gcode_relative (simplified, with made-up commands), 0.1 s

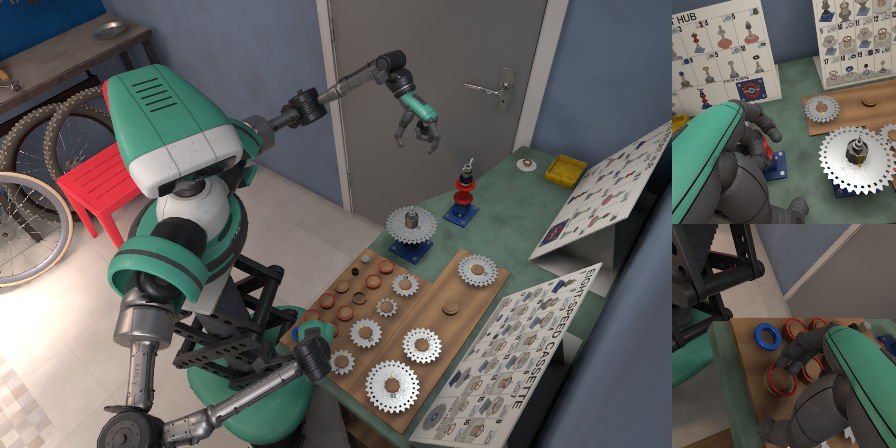R 365 -213 38, -1 2 -100, -32 95 2, 54, tips 15 12 124, 23 81 125, 7 81 125, -10 41 66, -21 39 59. L 548 280 248, -11 -41 -91, -96 28 -1, 42, tips 15 -8 117, 15 -86 118, 6 -44 74, -9 -40 66, -21 -39 60. Base. Camera 609 -644 995, -21 64 -74, 97 20 -10

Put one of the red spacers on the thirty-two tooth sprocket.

T1 G91 G1 X-0.6 Y0.1 Z1.1 A0.0 B0.0 C0.0 S54.0
